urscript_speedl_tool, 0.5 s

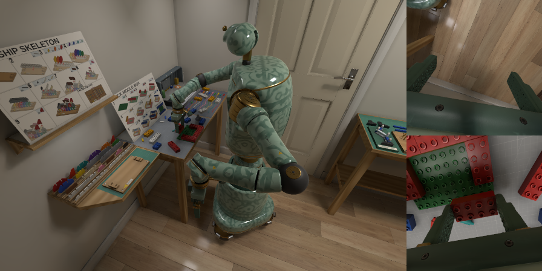R -145 728 1025, 0 100 1, -34 1 -94, 63. L -10 709 480, 0 100 0, -18 0 -98, 110. Base. Camera 792, 0 61 79, 100 0 0

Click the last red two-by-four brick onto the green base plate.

speedl(in_tool([0.006, 0.008, 0.008, -0.01, -0.01, 0.00]), a=5) # right
rq_move(133) # right
speedl(in_tool([0.000, 0.000, 0.000, 0.00, 0.00, 0.00]), a=5) # left
rq_move(0) # left
set_base([0.000, 0.000, 0.000])
